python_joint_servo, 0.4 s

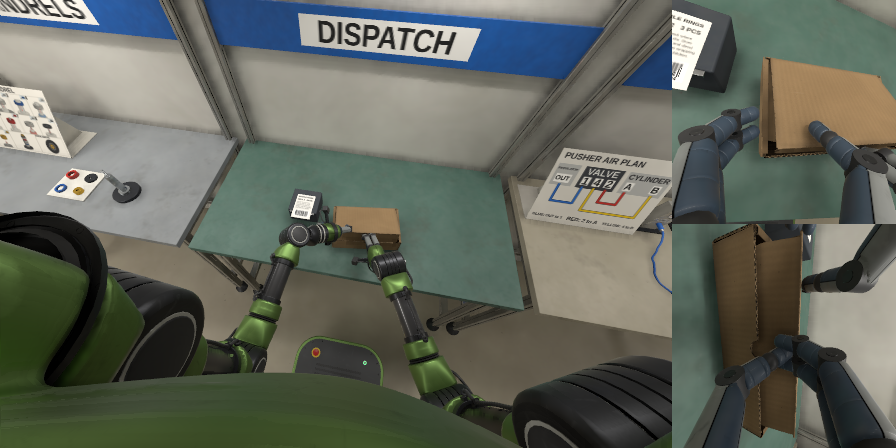R joints -25 -10 101 -1 -66 3, 525 -21 966, 84 34 -43, 40 16 90, 0, tips 0 1 141, 12 -1 144, -12 -4 142. L joints -5 -9 102 56 -57 69, 544 94 977, 63 -14 -76, 4 -98 21, 54, tips 0 36 146, 12 -35 147, -12 -35 147. Torso joints 789. Base. Camera 97 13 1779, 49 9 -86, 19 -98 0
right.servo_j([-0.441, -0.173, 1.766, -0.025, -1.161, 0.060])
right.gripper.move(0.000)
right.move_thumb(0.000, 0.001, 0.141)
right.move_index(0.012, -0.001, 0.144)
right.move_middle(-0.012, -0.004, 0.142)
left.servo_j([-0.083, -0.161, 1.776, 0.971, -0.992, 1.210])
left.gripper.move(0.054)
left.move_thumb(0.000, 0.036, 0.146)
left.move_index(0.012, -0.035, 0.147)
left.move_middle(-0.012, -0.035, 0.147)
torso.move(0.789)
base.move(0.000, 0.000, 0.000)

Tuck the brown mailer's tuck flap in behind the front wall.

right.servo_j([-0.469, -0.287, 1.897, -0.037, -1.177, 0.088])
right.move_thumb(0.000, 0.020, 0.127)
right.move_index(0.012, -0.020, 0.133)
right.move_middle(-0.012, -0.018, 0.133)
left.servo_j([-0.128, -0.134, 1.778, 0.823, -1.040, 1.294])
left.gripper.move(0.051)
left.move_thumb(0.000, 0.034, 0.146)
left.move_index(0.012, -0.034, 0.147)
left.move_middle(-0.012, -0.034, 0.147)
